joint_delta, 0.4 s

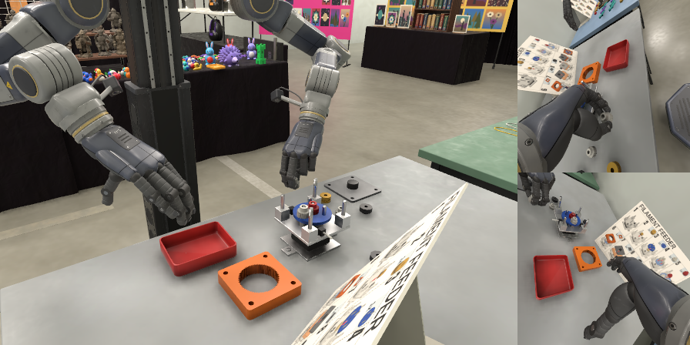R joints 77 57 -86 110 69 -68 -16, 439 -219 168, 0 0 -100, 73 68 0, 96, tips 15 -23 117, 21 117 117, 4 117 119, -13 118 115, -28 113 96. L joints 80 57 -114 114 63 -49 -21, 359 140 82, 0 0 -100, -51 86 0, 15, tips 15 -33 124, 24 -62 125, 6 -64 125, -10 -43 56, -22 -42 51. Torso joints 640. Base. Camera 955 -346 472, -75 49 -44, 55 84 0

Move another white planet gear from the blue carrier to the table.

Rt500499500i500501499m500501500r500501500l500501499 L617391382491253528673485t501488496i499506498m500506498r500500500l500500500 B500500500
